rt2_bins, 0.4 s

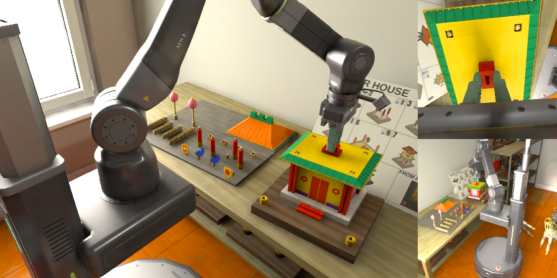R 462 -330 200, 0 0 -100, -100 -9 0, 19. Base. Camera -261 -605 651, 61 61 -52, 70 -72 -2

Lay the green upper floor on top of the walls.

0 128 128 120 128 128 128 228 128 128 128
